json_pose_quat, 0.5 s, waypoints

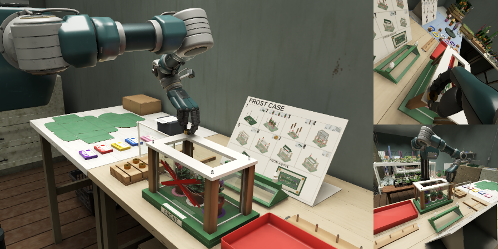R 535 -36 213, 0 0 -100, 4 -100 0, 18, tips 14 29 124, 24 62 126, 6 61 125, -10 43 56, -22 42 51. Base. Camera -129 -849 565, 60 74 -30, 78 -63 1
{"arm": {"position": [0.535, -0.036, 0.213], "rotation": [0.001, 1.000, 0.020, 0.002], "gripper": 0.018, "thumb": [0.014, 0.029, 0.124], "index": [0.024, 0.062, 0.126], "middle": [0.006, 0.061, 0.125], "ring": [-0.010, 0.043, 0.056], "little": [-0.022, 0.042, 0.051]}, "base": [0.000, 0.000, 0.000]}

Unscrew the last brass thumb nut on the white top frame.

{"arm": {"position": [0.537, -0.036, 0.214], "rotation": [0.003, 0.833, 0.553, 0.003], "gripper": 0.003, "thumb": [0.016, 0.042, 0.121], "index": [0.023, 0.055, 0.123], "middle": [0.006, 0.057, 0.124], "ring": [-0.010, 0.042, 0.056]}}
